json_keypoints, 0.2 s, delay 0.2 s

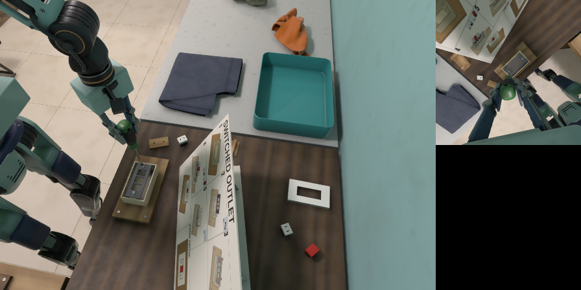R 424 79 1041, 2 1 -100, -49 -87 -2, 31. Base. Camera 723 -289 1601, -11 54 -83, 98 18 -1
{"arm": {"points": [421.4, 77.4, 1160.9, 436.2, 100.8, 1041.4, 411.1, 56.6, 1040.5]}, "base": [0.0, 0.0, 0.000]}

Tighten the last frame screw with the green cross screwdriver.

{"arm": {"points": [422.2, 76.3, 1158.3, 425.6, 98.4, 1038.7, 421.8, 58.1, 1038.0]}, "base": [0.1, 0.1, 0.000]}
